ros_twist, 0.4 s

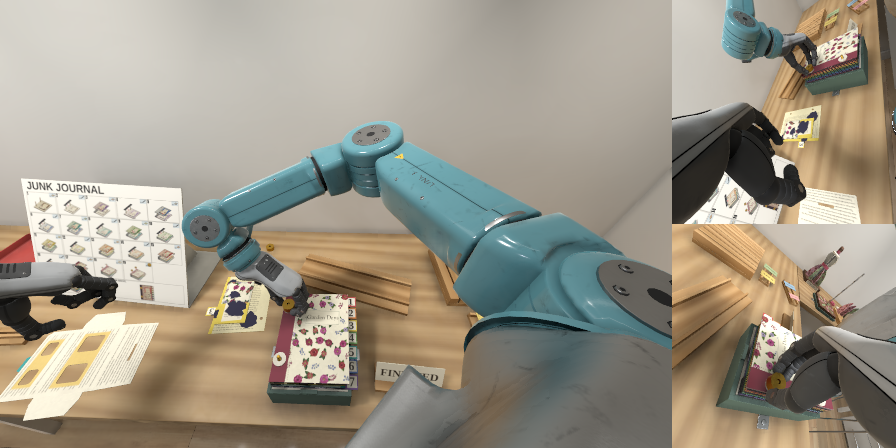R 399 -168 118, 0 0 -100, -92 -40 0, 21, tips 15 28 125, 24 65 125, 6 64 125. L 548 102 202, 0 0 -100, -1 100 0, 20, tips 17 -22 106, 17 -71 108, 6 -43 74. Base. Head -43 40. Camera 136 -57 558, 56 -52 -64, -68 -73 0

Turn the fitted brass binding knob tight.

right_twist: {linear: {x: 0.000, y: 0.001, z: -0.002}, angular: {x: 0.00, y: -0.01, z: -2.05}}
right_gripper: {position: 0.003}
right_thumb: {thumb_x: 0.001, thumb_y: 0.021, thumb_z: -0.008}
right_index: {index_x: -0.001, index_y: -0.015, index_z: -0.002}
right_middle: {middle_x: 0.000, middle_y: -0.010, middle_z: -0.003}
left_twist: {linear: {x: 0.000, y: 0.000, z: 0.000}, angular: {x: 0.00, y: 0.00, z: 0.00}}
left_gripper: {position: 0.020}
left_thumb: {thumb_x: 0.000, thumb_y: 0.000, thumb_z: 0.000}
left_index: {index_x: 0.000, index_y: 0.000, index_z: 0.000}
left_middle: {middle_x: 0.000, middle_y: 0.000, middle_z: 0.000}
cmd_vel: {linear: {x: 0.000, y: 0.000}, angular: {z: 0.000}}
head: {pan: 0.00, tilt: 0.00}
